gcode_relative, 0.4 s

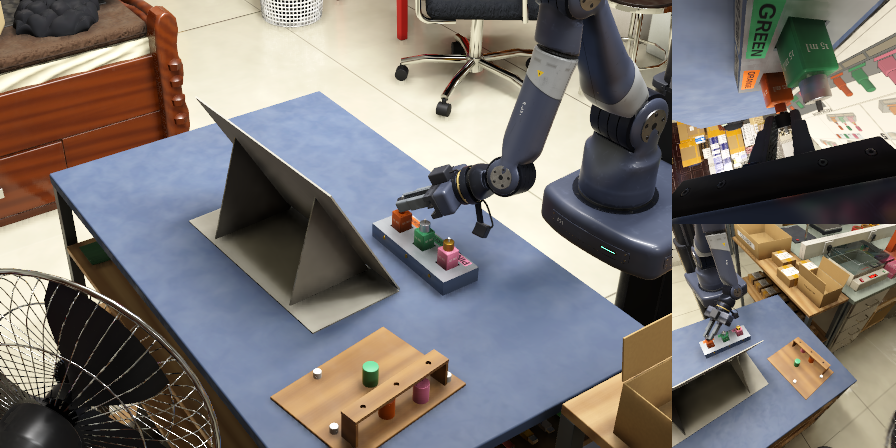R 439 -185 91, 37 -78 -50, 90 43 0, 19. Base. Camera 1508 997 1150, -50 -65 -57, -79 61 -1

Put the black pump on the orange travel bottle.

G91 G1 X0.5 Y0.0 Z-5.8 A0.0 B0.0 C0.0 S0.2
